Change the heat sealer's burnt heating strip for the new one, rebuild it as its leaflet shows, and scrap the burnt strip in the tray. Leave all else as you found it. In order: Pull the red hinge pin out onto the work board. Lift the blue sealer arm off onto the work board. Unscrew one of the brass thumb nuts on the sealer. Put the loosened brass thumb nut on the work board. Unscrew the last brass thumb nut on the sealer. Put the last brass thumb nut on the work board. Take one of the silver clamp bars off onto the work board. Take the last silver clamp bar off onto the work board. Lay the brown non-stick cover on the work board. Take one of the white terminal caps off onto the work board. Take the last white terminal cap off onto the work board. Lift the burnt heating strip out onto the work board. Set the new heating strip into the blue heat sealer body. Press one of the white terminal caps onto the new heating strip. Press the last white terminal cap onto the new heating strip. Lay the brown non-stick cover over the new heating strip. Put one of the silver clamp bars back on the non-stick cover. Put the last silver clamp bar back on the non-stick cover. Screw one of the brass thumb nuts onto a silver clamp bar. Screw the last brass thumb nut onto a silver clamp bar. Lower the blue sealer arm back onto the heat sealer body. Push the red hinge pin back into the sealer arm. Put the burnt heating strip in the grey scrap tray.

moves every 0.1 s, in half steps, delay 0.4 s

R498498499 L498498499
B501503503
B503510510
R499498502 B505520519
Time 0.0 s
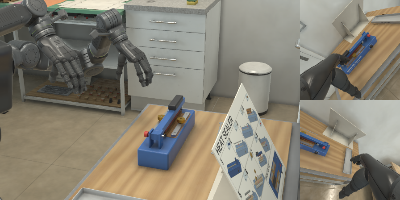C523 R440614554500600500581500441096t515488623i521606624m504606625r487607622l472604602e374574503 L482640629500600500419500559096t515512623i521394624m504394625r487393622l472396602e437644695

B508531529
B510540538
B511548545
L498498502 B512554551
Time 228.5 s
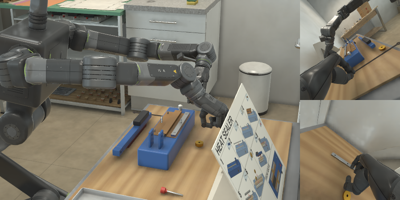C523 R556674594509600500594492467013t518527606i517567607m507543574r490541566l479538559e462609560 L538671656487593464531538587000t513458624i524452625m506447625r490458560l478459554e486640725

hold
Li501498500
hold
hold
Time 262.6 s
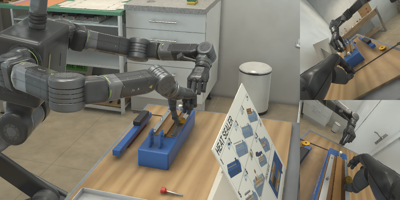C523 R525663606513598514562481576054t510507624i524576626m507576625r490541566l479539560e443612534 L538671655487593465531538587000t513458624i524452625m506447625r490458560l478459554e486641725

R511498468t491531499
R494496466t487533498e479500480
R480496477t482532498
R469494490t482528497
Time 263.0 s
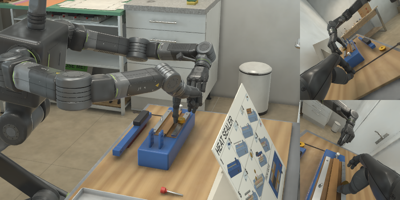C523 R530663607511598514563482576064t528497624i524576626m507576625r490541566l479539560e447614538 L537671655487593465531538587000t513458624i524452625m506447625r490458560l478459554e486641725

R468492500t479524496
R474492504499500498500t483518496
R491496496489498509500t484514496
R503500485480500517500t487510496
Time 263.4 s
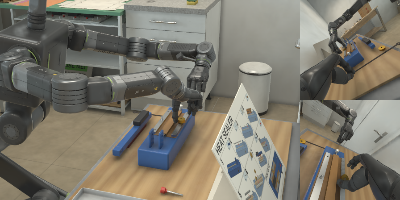C523 R528663602511598514563482576047t533514623i524576626m507576625r490541566l479539560e444614535 L538671656487593464531538587000t513458624i524452625m506447625r490458560l478459554e486641725

R509500483480500514500t488505497
Rt488501498
Rt490499499
Rt497497501
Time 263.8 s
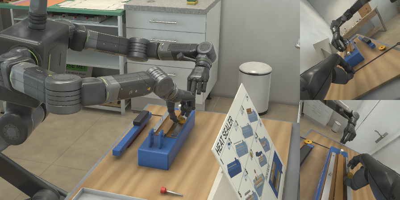C523 R523664602510599513563484576033t517529623i524576626m507576625r490541566l479539560e441613533 L538671656487593465531538587000t513458624i524452625m506447625r490458560l478459554e486641725

Rt505490503
Rt509489503
Rt509491502
hold
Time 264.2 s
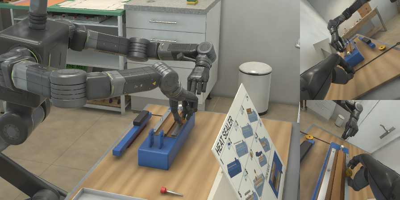C523 R524665599504600504564494577031t505530621i524576626m507576625r490541566l479539560e444610535 L538671656487593465531538587000t513458624i524452625m506447625r490458560l478459554e486641725

hold
R499498503496500505500t501505500i500494500m500495500
R498496504491500508500
R498496504492500507500i500494500m500495500
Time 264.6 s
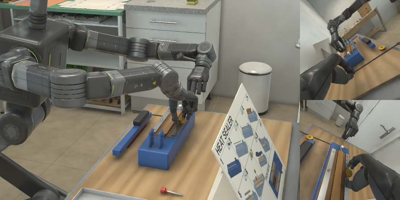C523 R524664599504600504564494577042t513520624i524576626m507576625r490541566l479539560e444610535 L538671656487593464531538587000t513458624i524452625m506447625r490458560l478459554e486641725

Rt500504500i500494500m500495500
Rt500503500i500494500m500495500
R498496501500504500500t500503500i500494500m500495500
R498496501500530500500t500503500i500494500m500495500e496476500
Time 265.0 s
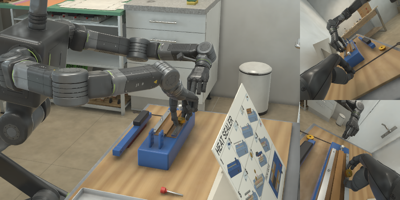C523 R524664600501600502564498577036t515522624i524572626m507573625r490541566l479539560e445609537 L538671656487593465531538587000t513458624i524452625m506447625r490458560l478459554e486641725

R498498501500560500500t500504500i500494500m500495500
R497498499499578498500t500504500i500499499m500500499
R497498499499580498500t500504500m500500499
R498498497500582500500t501503499i499496499m499495498e510488513
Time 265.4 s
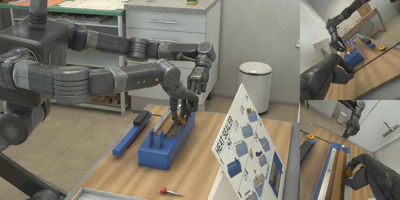C523 R524664600500600500564500577026t515526624i524565626m506567625r490541566l479539560e445609537 L538671656487593465531538587000t513458624i524452625m506447625r490458560l478459554e486641725

R499498498500592500500t502509497i498491498m499490497r500500498l500501498e523526515
R501498497500606500500t502512496i498488497m499488496r500500497l501500497 Li500499500
R499498498500616500500t502514496i497488497l501500497
R496498498500616500500t502515496r500500497l501500497
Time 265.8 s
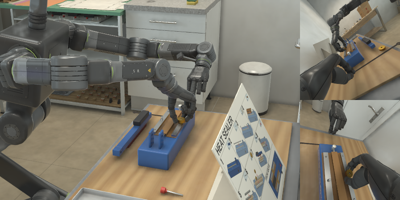C523 R524664600500600500591500542022t514528624i525563625m507568626r490541566l479539560e444600538 L538671656487593464531538587000t513458624i524452625m506447625r490458560l478459554e486641725

R496498498497608499500t503516496m500491497r500500497
R495498496498594501500l500500498
R492498495498560501500t506516496r500500497l500500498
R492498495499528503500
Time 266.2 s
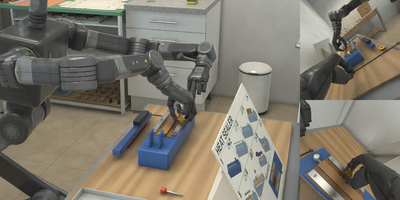C523 R524664600500600501597501478019t514529624i525561626m506565625r490540563l479539557e450602544 L538671656487593464531538587000t513458624i523453625m506447625r490458560l478459554e486640725

Rt506516495r500501497l500501498
hold
Li501498500
Rr499501498l500501499
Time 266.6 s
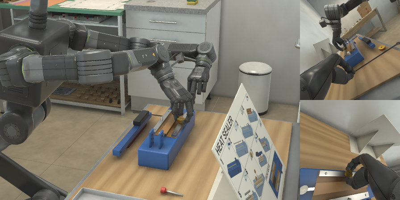C523 R524664600501600500568500426019t512529624i524561626m506565626r490540560l479539554e459602556 L538671656487593464531538587000t513458624i523453625m506447625r490458560l478459554e486640725

hold
Rt503509498i499494498m500495498r500500499
R494496497t500501500i500499500m500499500r501499501l500499501
Rt500499500i500501500m500501500
Rt500499500i499501500m500502500r500500501
R495498499500486500500t500498500i499502500m500502500e495496491
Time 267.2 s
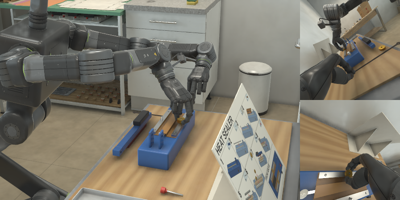C523 R524664600500600500565500424019t513530624i524561626m506565626r490542557l478541552e459602557 L538671656487593464531538587000t513458624i524453625m506447625r490458560l478459554e486640725

R497498499500456500500t500498500m500503500
R497498499501424502500t500492500i500510499m500507500r500500502l501500502e461496442
R497498499503400501500t501489500i500515498m500510500r500498503l500500503
R497498499503388501500t501492500i499511499m500507500r500499506l500499503
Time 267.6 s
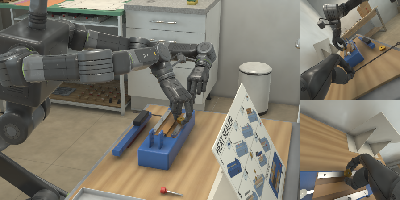C523 R524664600500600500565500424023t514527624i525564627m507567626r491541558l478540553e459602557 L538671656487593464531538587000t513458624i524453625m506447625r490458560l478459554e486640725

R496502500503382501500i499504500e445518430
R497498499502388499500m500500499l500500502e457510451
R500496500502398499500r500500502
R500494500502406499500l501500502
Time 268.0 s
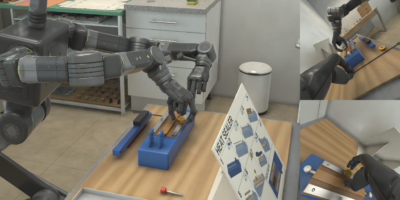C523 R524664600500600500594500465042t514519624i525576625m507575626r491540560l478540555e453602548 L538671656487593464531538587000t513458624i524453625m506447625r490458560l478459554e486640725

R499496503503412498500r500500502
R498496501503416498500l500500502
R501494502510434489500l500500502e502540496
R503492505524462477500
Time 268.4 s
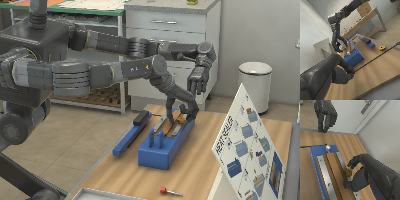C523 R524664600499600499593502536045t515517624i524577626m507576625r491540565l478540557e445604538 L538671656487593465531538587000t513458624i524453625m506447625r490458560l478459554e486641725

R500490516529486474500
R494492534
R500494547508500493500
R514498547
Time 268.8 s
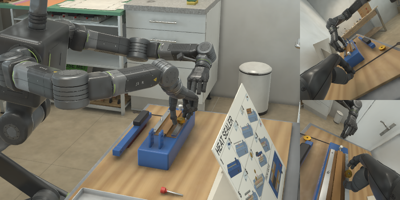C523 R524663600502600503565496576045t515517624i524577626m507576625r491540566l479539559e445611536 L538671656487593465531538587000t513458624i524453625m506447625r490458560l478459554e486641725

R529498534t501505500
R540500513t499506500
R541500490t497508499
R532500467t494504499e508504509
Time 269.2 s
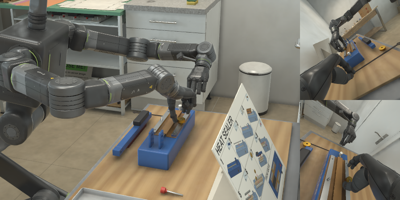C523 R524662606512598515562481576049t515513625i524577626m507576625r491540566l479539560e442616534 L538671656487593465531538587000t513458624i524453625m506447625r490458560l478459554e486641725

R511500456t494501500e494504494
R487500454t494497500
R468502465t496494501
R456500484t499492501
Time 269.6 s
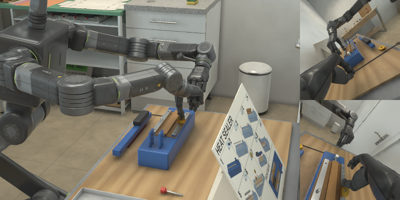C523 R532662609512598515562481576040t519521624i524577626m507576625r491540566l479539560e448617539 L538671656487593464531538587000t513458624i524453625m506447625r490458560l478459554e486641725

R454500509t502488502
R463498531t506490501
R481498543t509495501
R507498547t508500500
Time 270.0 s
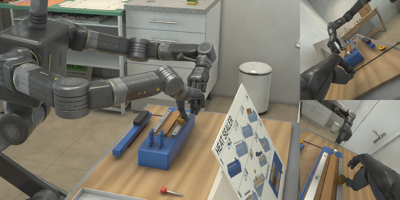C523 R530662602513598515562480576035t509526623i524577626m507576625r491540566l479539560e445617536 L538671656487593465531538587000t513458624i524453625m506447625r490458560l478459554e486641725

R527498533t505503500
R540498516t505509500e533500532
R540498497t503517500 Li501497501
R534498480t499522500
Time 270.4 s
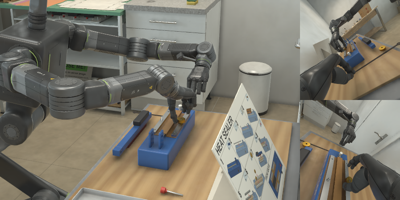C523 R525663606512598515562481576052t514510625i524577626m507576625r491540566l479539560e442617534 L538671656487593465531538587000t513458624i524453625m506447625r490458560l478459554e486641725

R523498468t495527500
R504498460t489530499 Li500499500
R485500467t486530498
R470500481t483527497
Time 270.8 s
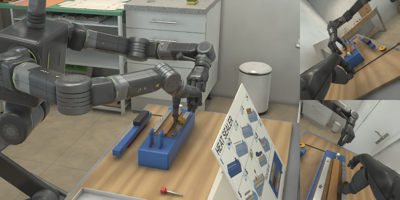C523 R530663607511598514563482576063t526498624i524577626m507576625r491540566l479539560e447616538 L537671655487593465531538587000t513458624i524452625m506447625r490458560l478459554e486640724

R469496495t481522497
R470494501t480517496
R482496497493498504500t483512496e496482498
R496500486482498513500t484508497
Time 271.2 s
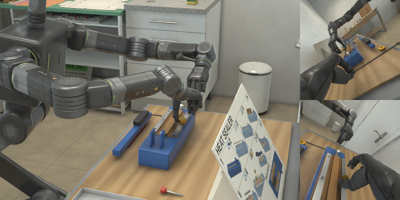C523 R528663603511598515563482576045t531516624i524577626m507576625r491540566l479539560e444618536 L538671656487593464531538587000t513458624i524452625m506447625r490458560l478459554e486640724

R507500480479500515500t487503498
R509498483484500509500t487498499
Rt486494500
R508496486497500499500t485491500
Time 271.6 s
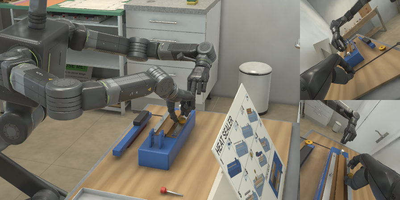C523 R523664603509599513563484576031t517530622i524577626m507576625r491540566l479539560e441617532 L538671656487593465531538587000t513458624i524452625m506447625r490458560l478459554e486640724

Rt490493500 Li501498500
Rt504492502
R495496503t510493502
Rt511495502
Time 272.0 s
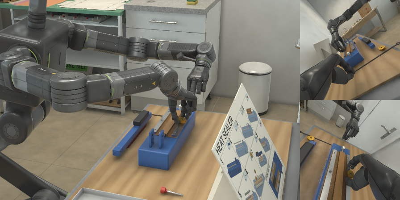C523 R524664600504600504563495577034t508527622i524577626m507576625r491540566l479539560e444613535 L538671656487593464531538587000t513458624i524452625m506447625r490458560l478459554e486640725

Rt509497501
Rt504504500i500496499m500498500
R500496500496500505500t501506500i500494500m500495501
R499494503492500507500m500495500
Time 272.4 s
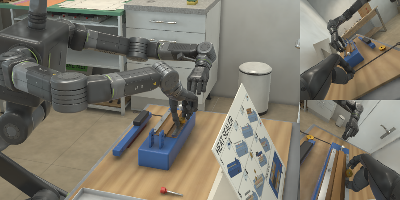C523 R524664600503600504563495577043t510519624i524577626m507576625r491540566l479539560e444613535 L538671656487593464531538587000t513458624i524453625m506447625r490458560l478459554e486640725

R499494503492500507500t499504500i500496500m500495500
Rt500504500i500494500m500494500
Rt500504500i500494500
R498498501500506500500t500505500i500495500m500495500
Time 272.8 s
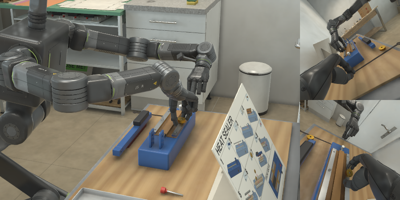C523 R524664599502600503563497577037t516521624i524572625m507573626r491540566l479539560e444613535 L538671656487593465531538587000t513458624i524453625m506447625r490458560l478459554e486640725

R498498501500532500500t500505500i500494500m500499500
R498498501499560498500t500505500i500494500
R497498499499578498500t500505500i500499500
R497498499500582500500t501505498i499497498m499494498r499500499l500500499
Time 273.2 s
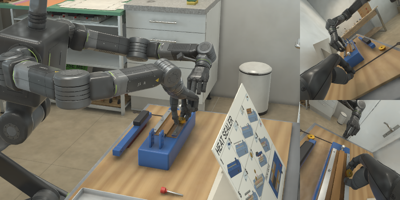C523 R524664600499600500563500577026t515526625i524566626m507568626r491540566l479539560e445612537 L538671656487593464531538587000t513458624i524453625m506447625r490458560l478459554e486640725

R499498498500586500500t502511497i498494498m499491497r500500497l500500497e514502512
R501498497500596500500t502515495i498491497m499488496l501500497
R498498497500608500500i498490497r500500497
R498498497499618498500t503514495r500500497l501501498
